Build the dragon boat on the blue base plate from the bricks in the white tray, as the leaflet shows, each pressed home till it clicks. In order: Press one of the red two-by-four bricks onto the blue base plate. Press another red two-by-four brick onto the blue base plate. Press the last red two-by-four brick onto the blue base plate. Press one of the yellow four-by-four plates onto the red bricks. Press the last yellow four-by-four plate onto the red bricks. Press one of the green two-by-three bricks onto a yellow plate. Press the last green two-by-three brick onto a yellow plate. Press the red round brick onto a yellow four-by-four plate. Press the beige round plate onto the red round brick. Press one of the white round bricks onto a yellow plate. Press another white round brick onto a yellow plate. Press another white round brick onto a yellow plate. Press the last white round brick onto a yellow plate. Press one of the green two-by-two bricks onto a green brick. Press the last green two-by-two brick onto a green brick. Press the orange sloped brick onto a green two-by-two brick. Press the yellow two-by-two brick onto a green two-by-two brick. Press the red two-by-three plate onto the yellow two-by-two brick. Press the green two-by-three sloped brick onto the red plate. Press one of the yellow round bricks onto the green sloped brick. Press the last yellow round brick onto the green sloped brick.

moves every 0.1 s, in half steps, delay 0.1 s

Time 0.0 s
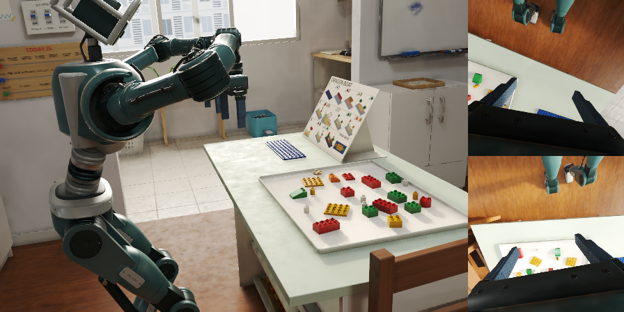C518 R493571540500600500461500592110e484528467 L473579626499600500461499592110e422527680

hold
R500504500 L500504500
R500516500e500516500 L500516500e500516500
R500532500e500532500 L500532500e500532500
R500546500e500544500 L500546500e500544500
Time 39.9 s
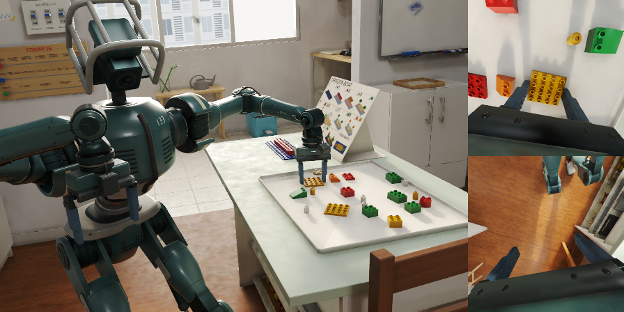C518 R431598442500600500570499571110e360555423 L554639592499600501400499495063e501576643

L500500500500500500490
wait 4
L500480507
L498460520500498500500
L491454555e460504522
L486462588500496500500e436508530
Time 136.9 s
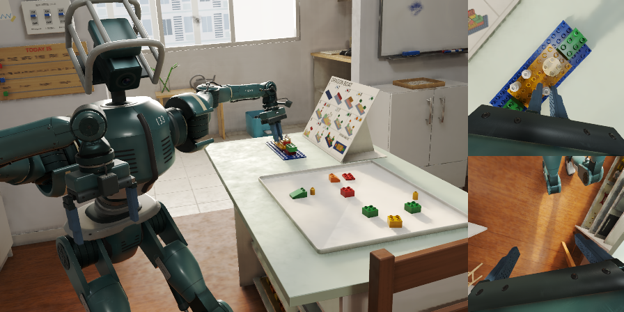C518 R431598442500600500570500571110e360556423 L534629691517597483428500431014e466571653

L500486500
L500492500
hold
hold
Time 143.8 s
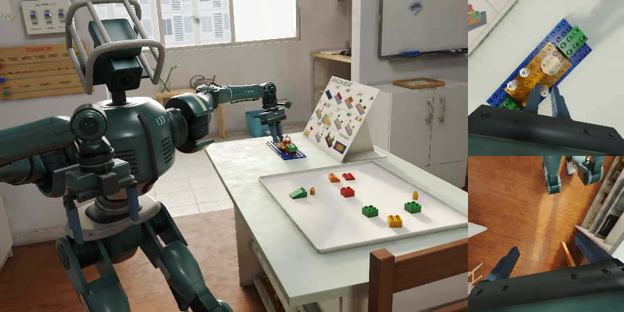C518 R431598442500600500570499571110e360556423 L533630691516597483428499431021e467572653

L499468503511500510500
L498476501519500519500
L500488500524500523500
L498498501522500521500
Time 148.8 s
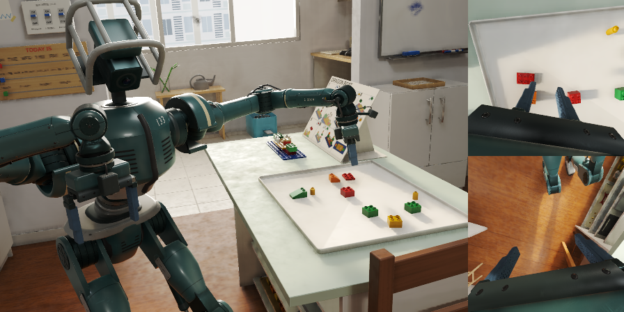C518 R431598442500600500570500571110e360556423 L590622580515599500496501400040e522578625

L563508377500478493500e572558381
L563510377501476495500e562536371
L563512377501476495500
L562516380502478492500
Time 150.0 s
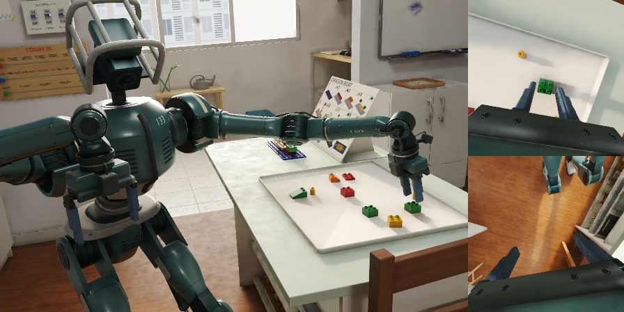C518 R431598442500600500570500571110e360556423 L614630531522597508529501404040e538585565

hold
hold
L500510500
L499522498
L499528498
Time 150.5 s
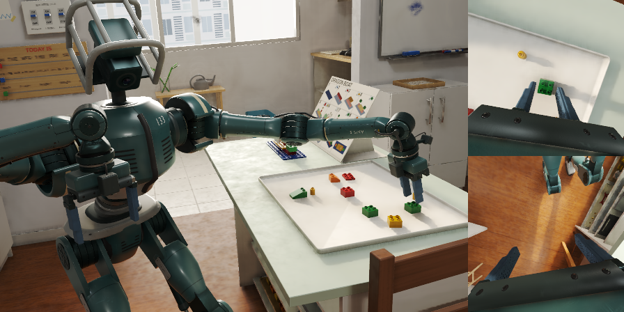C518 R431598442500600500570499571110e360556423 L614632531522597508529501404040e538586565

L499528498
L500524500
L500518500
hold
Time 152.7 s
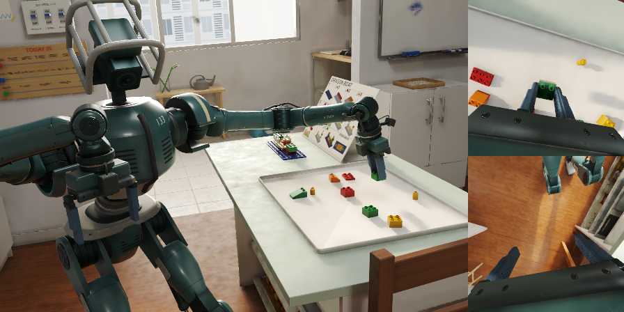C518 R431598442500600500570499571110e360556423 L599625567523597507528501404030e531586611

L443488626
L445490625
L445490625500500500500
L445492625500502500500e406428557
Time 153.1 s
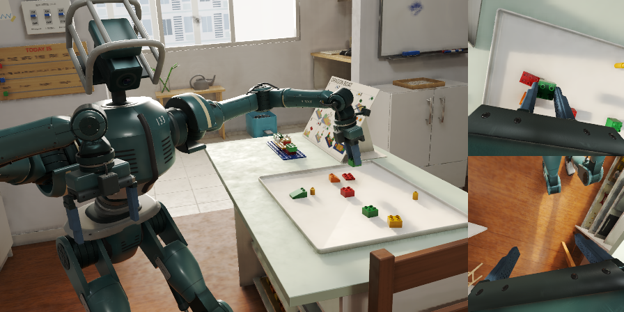C518 R431598442500600500570499571110e360556423 L587622593522597507527501404030e514570633

L445492625
L447494624
L445494625
L445494625500502500500e420482526
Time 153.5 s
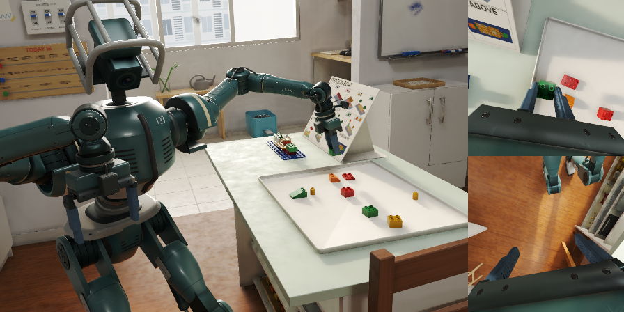C518 R431598442500600500570499571110e360556423 L574620623522597507526501403030e490554645

L447494624e425494523
L447496624e432500518
L447496624e443504514
L446498627e446510512
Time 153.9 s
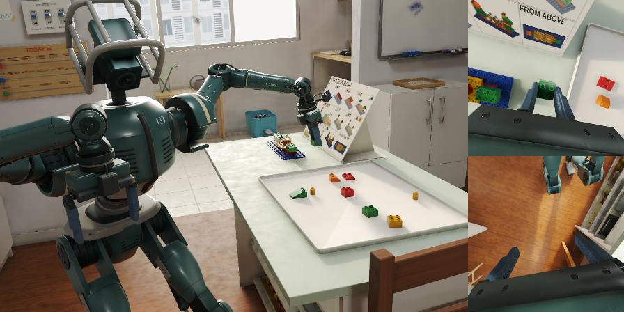C518 R431598442500600500570499571110e360556423 L565619646523597506525500403030e478554649

L445498628501502502500e454514509
L443500626e463518509
L447500624502502499500e475522508
L447502624e486526508
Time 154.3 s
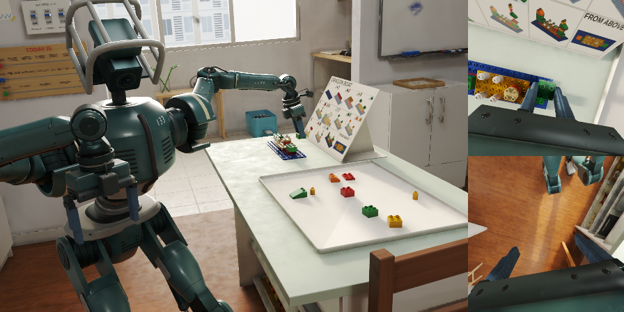C518 R431598442501600500570499571110e360556423 L552619675522597505524500403030e467558651

L446504627e499526505
L448506621501502502500e516530504
L452508614e533530501
L457512599e544532499
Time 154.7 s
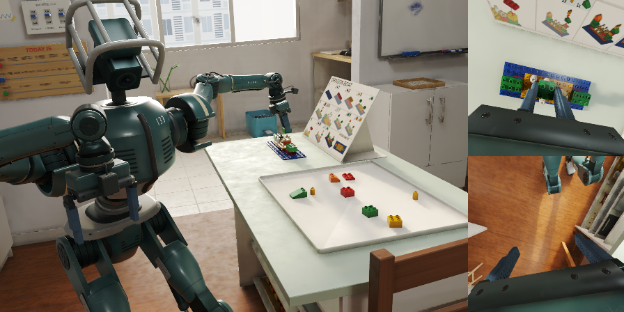C518 R431598442501600500570499571110e360556423 L542619698523597505523500403030e468563652

L469516573
L482518544
L495512519
hold
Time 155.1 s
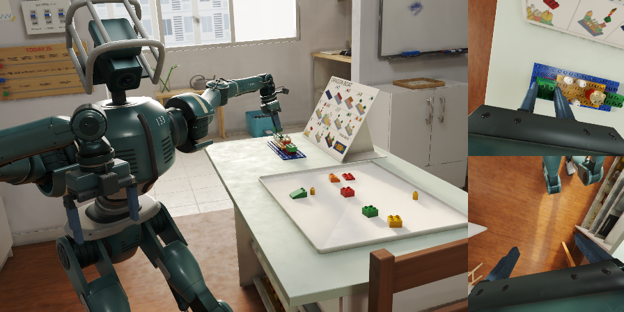C518 R431598442500600500570499571110e360556423 L534623715522597505522500403030e477569652

hold
hold
L500506500
L500512500
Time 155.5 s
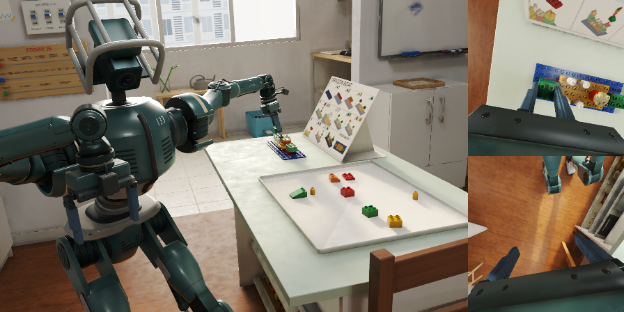C518 R431598442500600500570499571110e360556423 L535623715522597505522500403030e478569652

L500512500
hold
L500502500
hold
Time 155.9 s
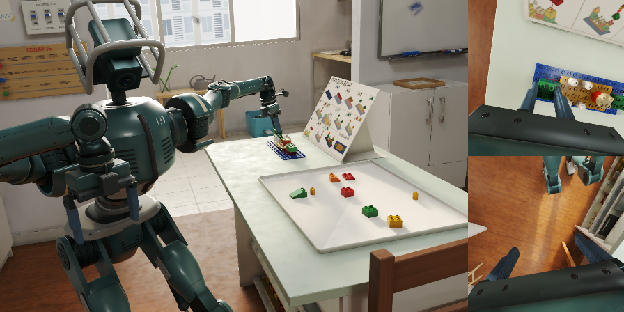C518 R431598442500600500570500571110e360556423 L535625715522597505522500403030e478570652

L500502500
L500502500
L500504500
L500506500
L500514500
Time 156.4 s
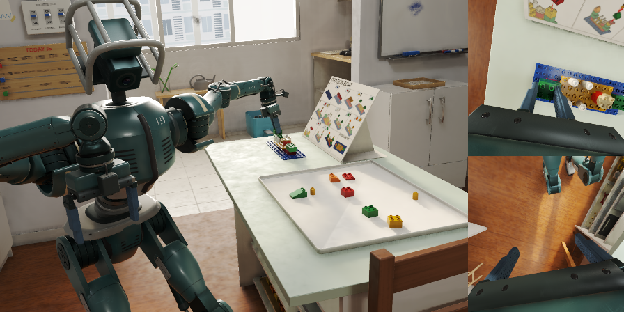C518 R431598442500600500570499571110e360556423 L535626715522597505522500403030e478571652

L500522500
L502522499
hold
hold
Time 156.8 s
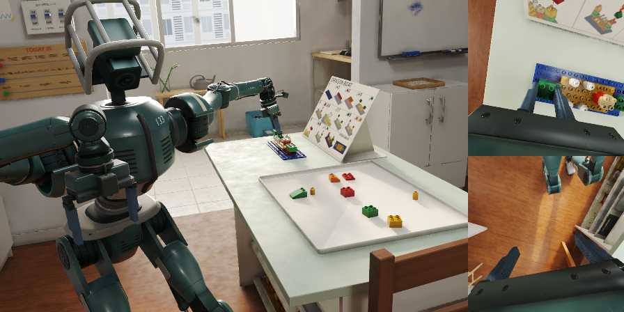C518 R431598442501600500570499571110e360556423 L535626715523597506522501403030e477571652

L500510500
L500504500499500503510
L500502500499500503506
hold
hold
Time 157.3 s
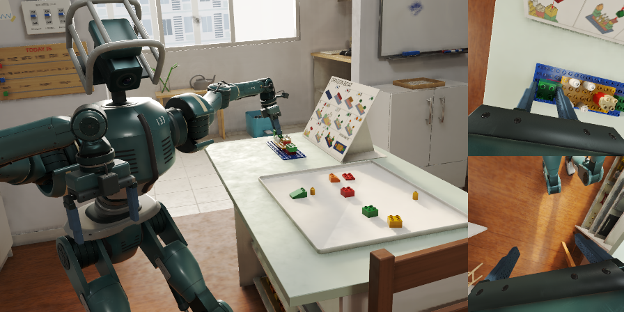C518 R431598442500600500570500571110e360556423 L535627715522597506522501403036e477571652

hold
hold
L500474500
L501452495500500500504
L508452467
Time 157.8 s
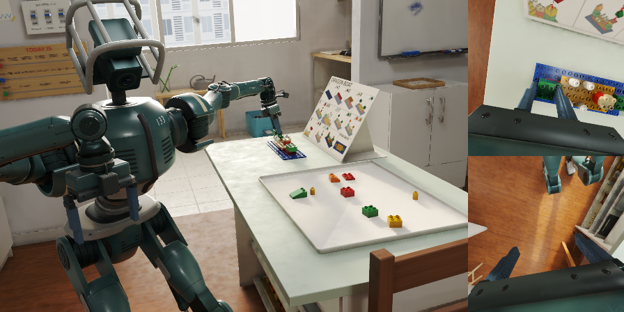C518 R431598442500600500570500571110e360556423 L535625715522597505522500403036e478570652

L517470436
L525480410
L532486387498498501500e447466497
L534490371
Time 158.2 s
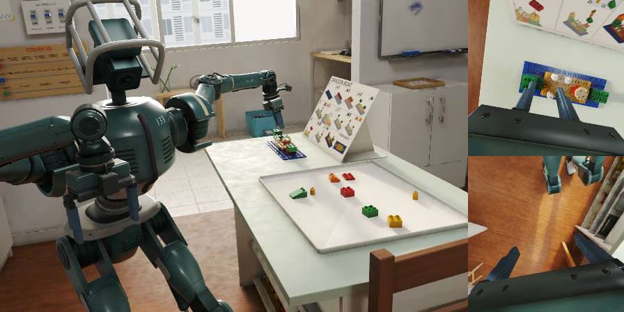C518 R431598442500600500570500571110e360556423 L538617701521597506523501403040e466560652

L535494366499498503500
L535496369498498504500
L535498369
L535498369497498502500e516476492
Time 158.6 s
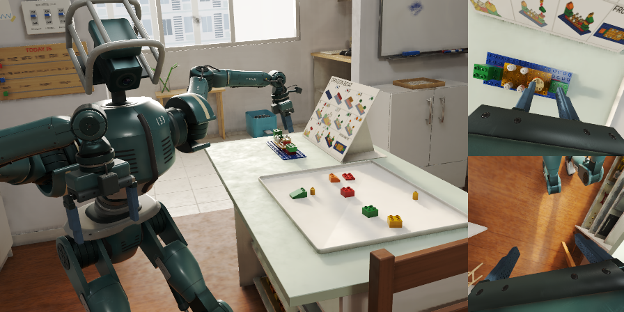C518 R431598442500600500570500571110e360556423 L545616677520598507524502403040e463554650

L535500369e526482493
L537502369498498501500e539482490
L536502368499498503500e549484489
L535502369498498504500
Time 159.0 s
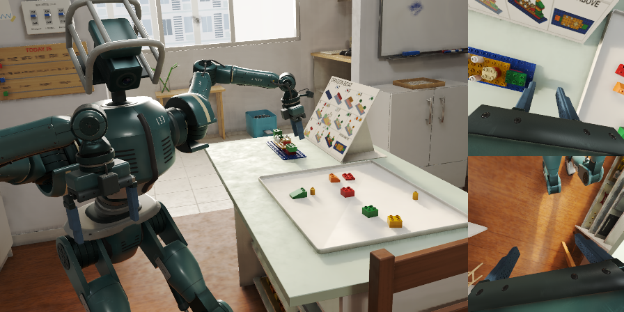C518 R431598442500600500570500571110e360556423 L553616645518598506526501403040e471548648

L534502371
L536502370
L536504368498498501500e582510480
L535506369498498504500e590526478
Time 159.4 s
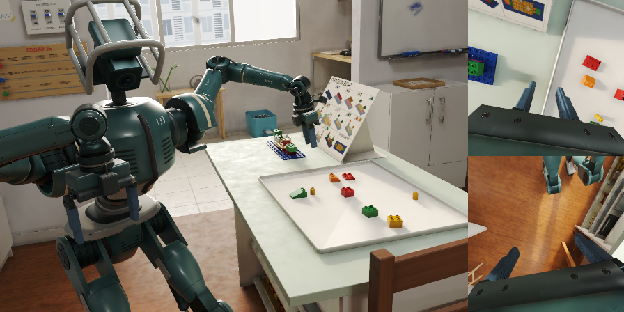C518 R431598442500600500570500571110e360556423 L559616621517598506527501404040e482547645

L534506371e595538472
L536506370499498503500e600554467
L537506369e607576456
L536508370498498501500e607604444
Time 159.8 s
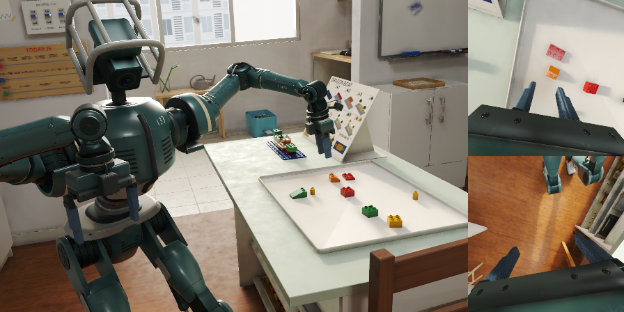C518 R431598442500600500570500571110e360556423 L568618590514599506528502404040e508559636

L533510377498498501500
L533510377498498501500e597640401
L535512373498498501500e583620379
L536510368498500501500e572578365
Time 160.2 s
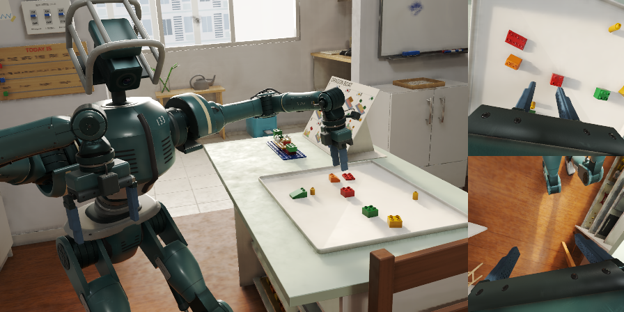C518 R431598442500600500570500571110e360556423 L575620564513599505530501405040e527586617

L535516369499500503500e556540370
L534518371e544510380
L532522387500498500500e529504393
L526528412
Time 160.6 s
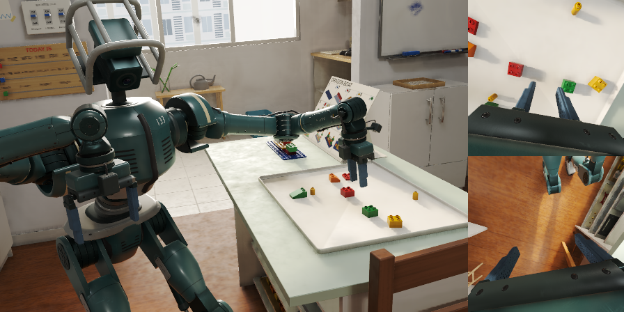C518 R431598442500600500570500571110e360556423 L582623537511599505531502405040e537592591

L515540451
L508538483
L502524499
hold
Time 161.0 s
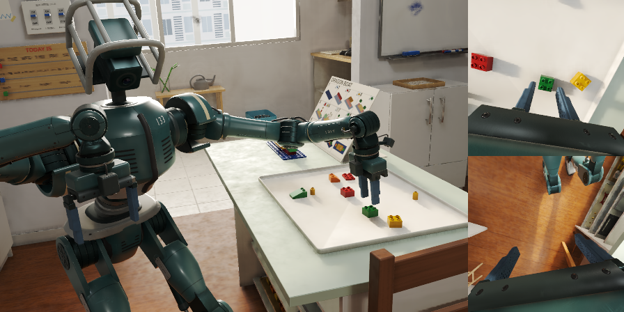C518 R431598442500600500570500571110e360556423 L584630528510599505532502405040e537594585

hold
L501500502
hold
hold
L501500502
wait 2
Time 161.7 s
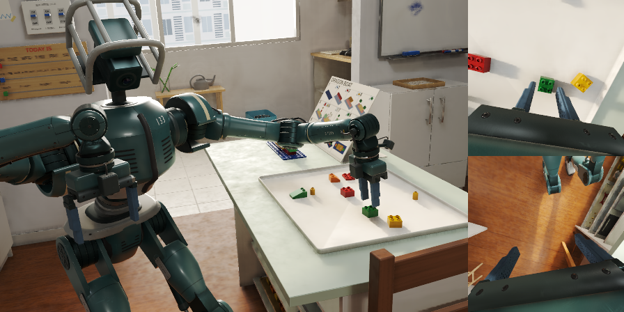C518 R431598442500600500570499571110e360556423 L584631528511599505531501405040e537594585

hold
L500516500
L500532500
L500538500
L500528500
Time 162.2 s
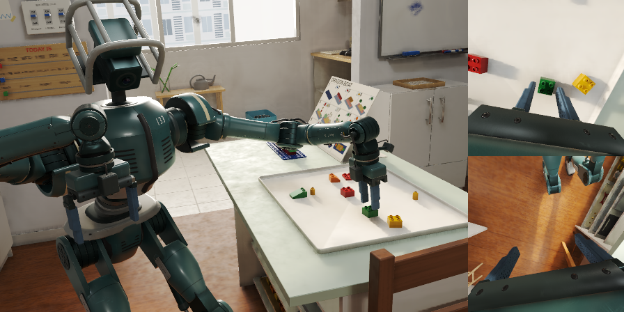C518 R431598442500600500570500571110e360556423 L584635528511599505531502405040e536596586

L500516500
L500506500
hold
L500500500500500500460
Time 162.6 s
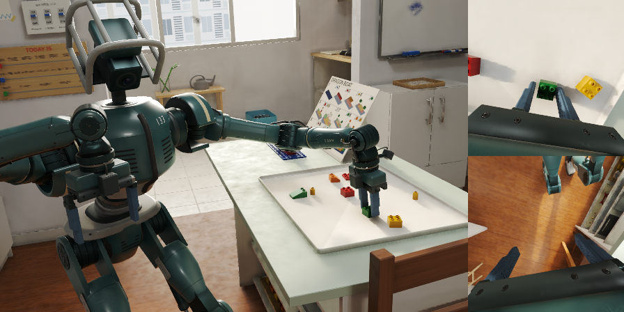C518 R431598442500600500570499571110e360556423 L584638528511599505531501405040e536596586

hold
hold
hold
hold
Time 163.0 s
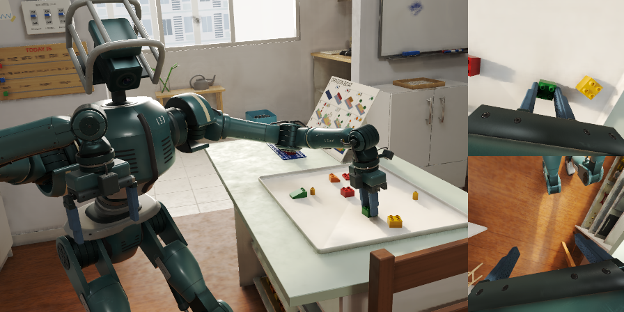C518 R431598442500600500570499571110e360556423 L584638528511599505531501405031e536596586

hold
hold
hold
L499500498
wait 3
L498476508
L494454525
L484448562
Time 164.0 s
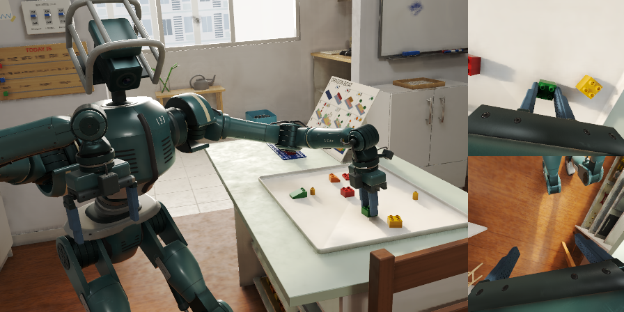C518 R431598442500600500570500571110e360556423 L584635529511599505531501405030e536595588

L471460598500502500500
L465470622
L463476631499504503500
L461480636
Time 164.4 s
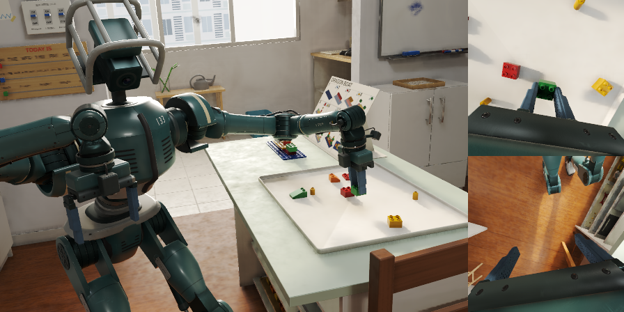C518 R431598442500600500570499571110e360556423 L579627547512599505531501405030e533590605

L461482639
L460484637500502500500
L460486634e402390586
L461488636501502502500e396404568
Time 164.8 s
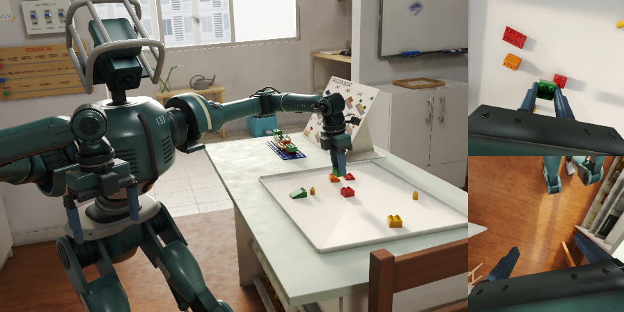C518 R431598442500600500570499571110e360556423 L571623575512599504529501404030e517572631

L462490638499502503500e398420551
L463490635e400438540
L463492635500502500500e403458533
L463494635500504500500e411472527
